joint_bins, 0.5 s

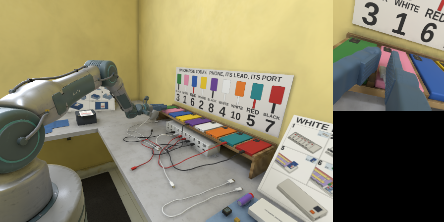R joints -68 69 66 -122 62 -36, 526 717 131, 94 34 -1, 34 -94 0, 13. Torso joints 144. Base. Camera 303 -360 426, 21 94 -28, 98 -20 4

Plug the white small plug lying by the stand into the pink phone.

127 128 129 128 129 129 37 128 128 128 128
